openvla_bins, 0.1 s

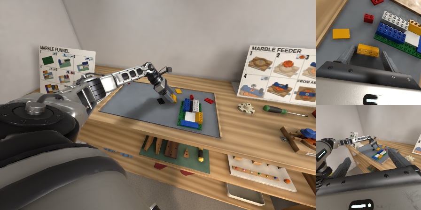R 380 70 78, -60 -44 67, 80 -40 45, 110. L 82 -53 687, 65 61 45, -7 64 -76, 78. Base. Head 43 40. Camera 1238, 0 -76 -64

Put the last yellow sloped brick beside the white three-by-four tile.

128 128 128 128 128 128 255 128 128 128 128 128 128 180 128 128 128 128 128
